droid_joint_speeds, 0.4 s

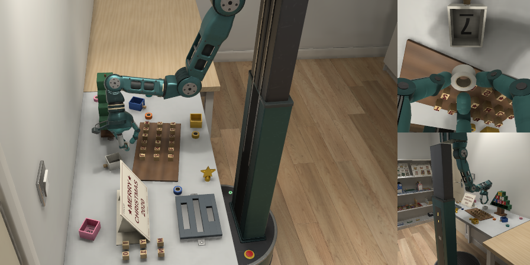R joints 0 14 87 36 -100 114, 430 57 96, -20 -6 -98, -21 -97 10, 27, tips 0 -25 152, 21 12 152, -13 8 149. Torso joints 783. Base. Camera 431 1344 1228, -16 -75 -64, -98 17 4

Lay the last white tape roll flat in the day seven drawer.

[-0.04, 0.30, -0.47, -0.01, 0.16, -0.07, 0.92, 0.000, 0.000, 0.000, 0.000, 0.000, 0.000, 0.000, 0.000, 0.000, 0.000, 0.000, 0.000, 0.000]
